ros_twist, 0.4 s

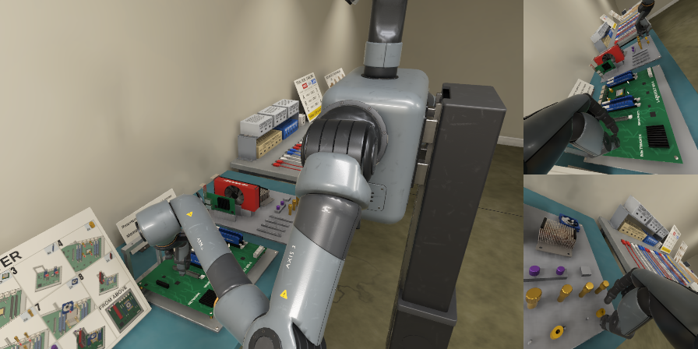R 285 -446 33, -1 0 -100, 62 -78 0, 9, tips 17 29 124, 25 64 125, 6 44 74, -13 40 67. L 432 171 117, 0 0 -100, -46 89 0, 0, tips 17 -36 124, 24 -56 125, 6 -44 75, -13 -40 67. Base. Camera -33 741 702, 37 -83 -43, -91 -41 0

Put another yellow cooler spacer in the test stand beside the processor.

right_twist: {linear: {x: 0.001, y: 0.000, z: -0.034}, angular: {x: 0.00, y: 0.00, z: 0.00}}
right_gripper: {position: 0.009}
right_thumb: {thumb_x: 0.000, thumb_y: 0.000, thumb_z: 0.000}
right_index: {index_x: 0.000, index_y: 0.000, index_z: 0.000}
right_middle: {middle_x: 0.000, middle_y: 0.000, middle_z: 0.000}
right_ring: {ring_x: 0.000, ring_y: 0.000, ring_z: 0.000}
left_twist: {linear: {x: 0.000, y: 0.000, z: 0.000}, angular: {x: 0.00, y: 0.00, z: 0.00}}
left_gripper: {position: 0.000}
left_thumb: {thumb_x: 0.000, thumb_y: 0.000, thumb_z: 0.000}
left_index: {index_x: 0.000, index_y: 0.000, index_z: 0.000}
left_middle: {middle_x: 0.000, middle_y: 0.000, middle_z: 0.000}
left_ring: {ring_x: 0.000, ring_y: 0.000, ring_z: 0.000}
cmd_vel: {linear: {x: 0.000, y: 0.000}, angular: {z: 0.000}}
